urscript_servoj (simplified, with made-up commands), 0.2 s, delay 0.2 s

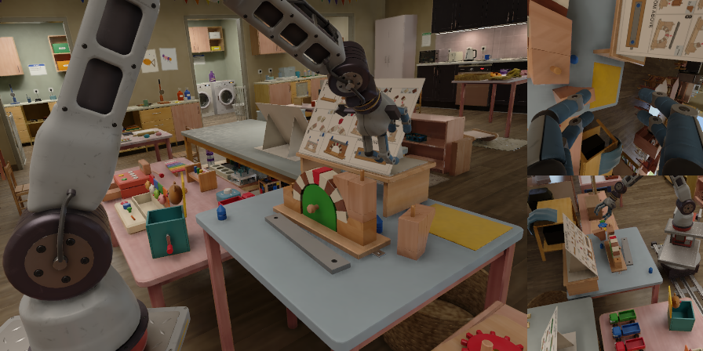R joints 62 21 105 46 15 -59, 665 -584 267, 48 -51 -71, 52 -48 70, 67, tips 19 -42 147, 18 41 146, -18 41 147, -18 -41 147. Torso joints 332. Base. Camera -126 -319 472, 95 5 -31, 2 -100 -9
servoj([1.0891, 0.3599, 1.8403, 0.8085, 0.2612, -1.0375])
rq_move(120)
set_thumb([0.019, -0.042, 0.147])
set_index([0.018, 0.041, 0.146])
set_middle([-0.018, 0.041, 0.147])
set_ring([-0.018, -0.041, 0.147])
set_torso([0.332])
set_base([0.000, 0.000, 0.0000])

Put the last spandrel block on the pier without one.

servoj([1.1450, 0.4144, 1.7436, 0.6799, 0.4208, -1.2180])
rq_move(119)
set_index([0.018, 0.042, 0.146])
set_middle([-0.018, 0.042, 0.147])
set_ring([-0.018, -0.042, 0.147])
set_base([0.000, 0.000, 0.0002])
